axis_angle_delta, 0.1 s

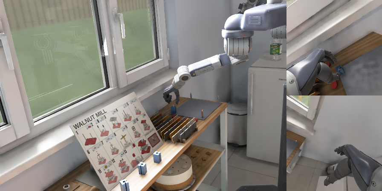R 460 -375 422, 0 0 -100, 100 0 0, 96, tips 15 -12 123, 21 106 124, 4 106 125, -13 107 122, -28 104 102. L 561 147 84, 5 -16 -99, -98 -21 -2, 36, tips 15 -21 124, 24 -72 125, 6 -73 126, -10 -40 66, -22 -39 59. Base. Camera -590 1290 706, 74 -59 -33, -65 -75 -10

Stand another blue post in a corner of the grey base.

right position: 0.0 0.0 0.0; rotation: -0.77 -0.64 0.00 0.1
left position: -1.5 1.8 0.9; rotation: 0.72 -0.14 0.68 0.7; gripper: 3.7; thumb: 0.0 0.1 0.0; index: 0.0 0.0 0.0; middle: 0.0 0.0 0.0; ring: 0.0 0.0 0.0; little: 0.0 0.0 0.0
base: 0.0 0.0 0.0
